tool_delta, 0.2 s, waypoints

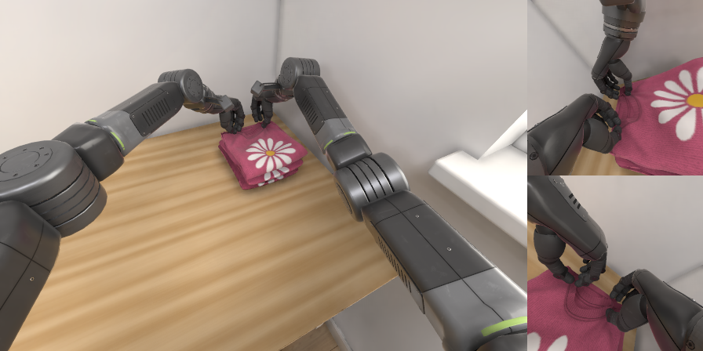R 5 411 615, -8 100 3, -54 -7 84, 20, tips 15 31 123, 21 65 125, 4 67 125, -12 64 122, -27 66 109. L -73 412 565, 15 99 7, -52 14 -85, 3, tips 17 -43 119, 21 -59 123, 4 -63 123, -12 -63 122, -27 -65 109. Base. Camera 479, 2 73 68, 100 -3 0

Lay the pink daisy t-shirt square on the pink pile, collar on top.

R500500501500500500490t501506499i500497500m500497499r500498500l500498500 L500500500500500500502t499504502i500499501m500501501r500502500l500503500 B500500500
